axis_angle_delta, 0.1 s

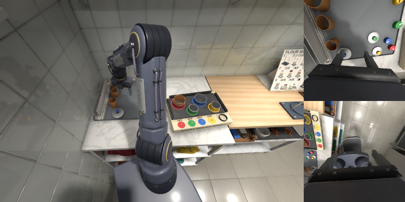R 369 -79 463, 0 0 -100, 0 -100 0, 110. L 35 605 147, 0 0 -100, 84 -54 1, 62. Base. Head 68 52. Camera -1 71 717, 23 57 -79, 93 -37 0

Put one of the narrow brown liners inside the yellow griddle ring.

left position: -4.9 2.3 -1.2; rotation: 0.38 0.75 0.54 0.6
base: 0.0 0.0 0.0
head: -0.1 0.0
